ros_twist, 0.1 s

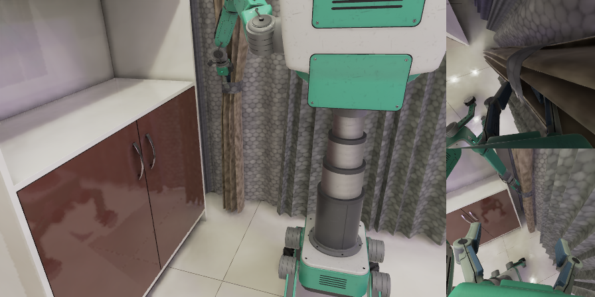R 340 -10 1157, 29 82 -50, 78 -51 -37, 116. L 579 583 852, 48 -4 -88, 87 -6 48, 36. Base. Camera -1106 72 1295, 86 28 -42, 29 -95 -4

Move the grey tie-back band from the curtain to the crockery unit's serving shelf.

right_twist: {linear: {x: 0.000, y: 0.000, z: 0.000}, angular: {x: 0.00, y: 0.00, z: 0.00}}
right_gripper: {position: 0.116}
left_twist: {linear: {x: 0.010, y: -0.003, z: -0.050}, angular: {x: 0.02, y: -0.02, z: 0.00}}
left_gripper: {position: 0.036}
cmd_vel: {linear: {x: 0.000, y: 0.000}, angular: {z: 0.00}}
